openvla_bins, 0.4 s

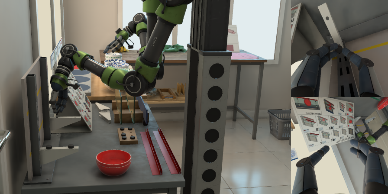R -189 -247 1958, -56 68 -48, 59 -8 -80, 52, tips 0 -35 145, 12 34 147, -12 34 147. L -371 49 1571, -16 95 26, -29 20 -93, 10, tips 0 15 145, 12 -12 147, -12 -12 147. Base. Camera 591, 2 -96 -28

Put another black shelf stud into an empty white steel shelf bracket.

128 128 128 128 128 128 105 128 128 128 128 128 128 128 128 128 127 139 131 127 128 128 0 128 128 128 128 128 128 128 128 128 128 128 128
